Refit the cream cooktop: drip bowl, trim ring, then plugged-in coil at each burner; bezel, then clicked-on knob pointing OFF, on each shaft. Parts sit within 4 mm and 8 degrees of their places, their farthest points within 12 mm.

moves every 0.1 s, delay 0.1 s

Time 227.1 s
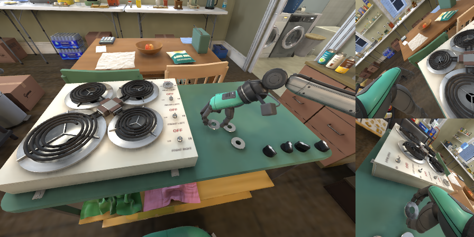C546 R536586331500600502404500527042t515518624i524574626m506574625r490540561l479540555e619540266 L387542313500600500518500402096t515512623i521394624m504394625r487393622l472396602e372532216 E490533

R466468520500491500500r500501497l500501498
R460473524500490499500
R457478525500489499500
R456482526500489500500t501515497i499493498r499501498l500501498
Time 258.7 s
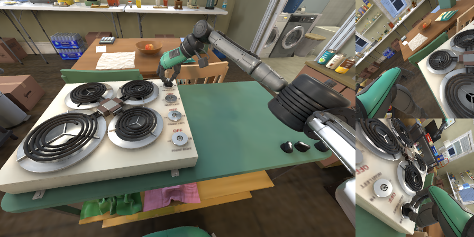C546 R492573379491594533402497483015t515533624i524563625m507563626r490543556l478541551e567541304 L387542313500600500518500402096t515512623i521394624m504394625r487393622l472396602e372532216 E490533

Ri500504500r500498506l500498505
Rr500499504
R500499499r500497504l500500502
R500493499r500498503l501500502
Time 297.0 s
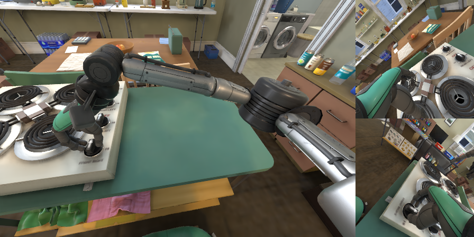C546 R445574297501600499401500483024t515528625i523567625m506567625r490542557l478542553e550543304 L387542313500600499518500402096t515512623i521394624m504394625r487393622l472396602e372532216 E490533

Rr500498503l501499502
R500499500r500499503l500500502
R500494500
R501487500
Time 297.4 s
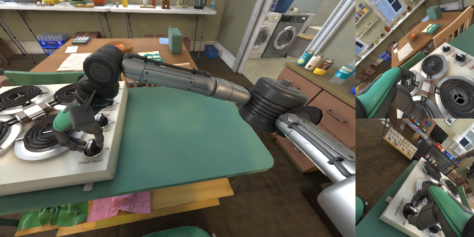C546 R445574297501600498401501483027t515526625i524568625m506568625r490539563l478539558e550543304 L387542313500600499518500402096t515512623i521394624m504394625r487393622l472396602e372532216 E490533

R506481502r500501502l501500501
R512475504
R520470507
R526467510
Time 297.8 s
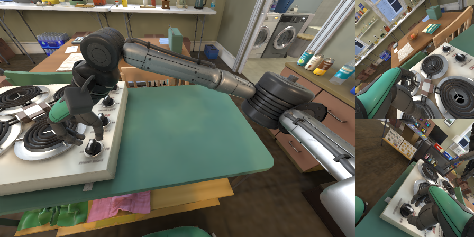C546 R447566298501600499401500484027t515526625i524568625m506568625r490540565l479540559e551540305 L387542313500600500518500402096t515512623i521394624m504394625r487393622l472396602e372532216 E490533

R530467512
R531469512e522486500
R528473511
R524477509
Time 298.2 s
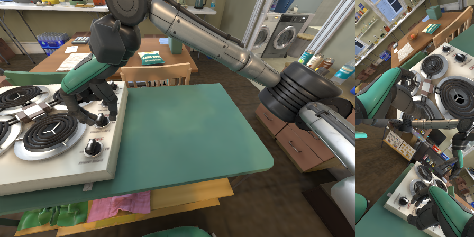C546 R460552302500600499401500484027t515526625i524568625m506568625r490540566l479540560e560535305 L387542313500600499518500402096t515512623i521394624m504394625r487393622l472396602e372532216 E490533

R518483507
R512489505
R505495502
hold
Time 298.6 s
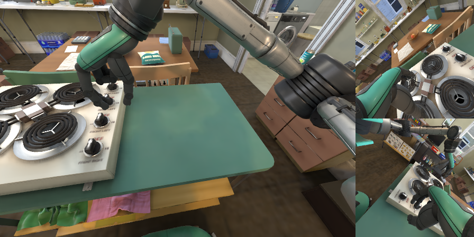C547 R468544305500600498401500484027t515526625i524568625m506568625r490540566l479540560e566532304 L387542313500600500518500402096t515512623i521394624m504394625r487393622l472396602e372532216 E490533

hold
Rt500497500i500502500m500502500
Rt500492500i500508500m500508500
Rt500487500i500513500m500513500
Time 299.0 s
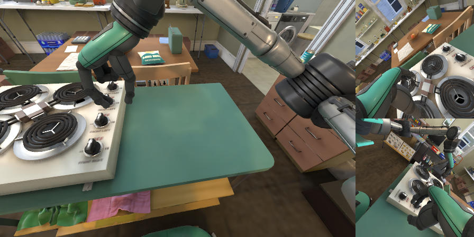C547 R468544306501600498401500484030t515524625i524569625m506569625r490540566l479540560e566532304 L387542313500600499518499402096t515512623i521394624m504394625r487393622l472396602e372532216 E490533

Rt500483500i500517500m500516500
Rt500485500i500514500m500514500
hold
hold
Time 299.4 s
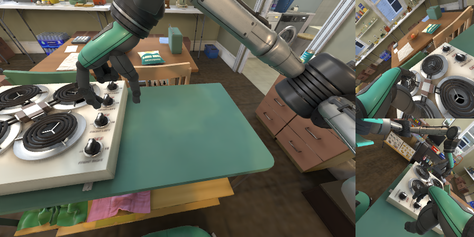C547 R468544306501600498401500484065t515507625i524587625m506587625r490540566l479540560e566532304 L387542313500600499518500402096t515512623i521394624m504394625r487393622l472396602e372532216 E490533

hold
hold
hold
hold
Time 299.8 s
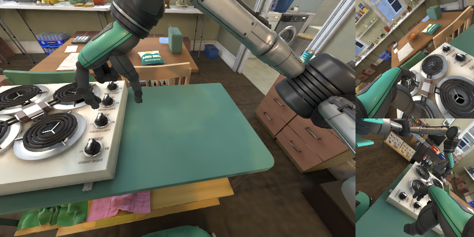C547 R468544306501600498401500484070t515504625i524589625m506589625r490540566l479540560e566532304 L387542313500600499518500402096t515512623i521394624m504394625r487393622l472396602e372532216 E490533

hold
hold
hold
hold
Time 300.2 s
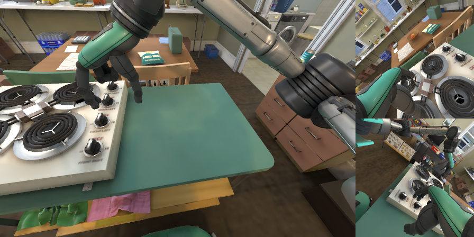C547 R468544306501600498401500484070t515504625i524589625m506589625r490540566l479540560e566532304 L387542313500600499518500402096t515512623i521394624m504394625r487393622l472396602e372532216 E490533

done
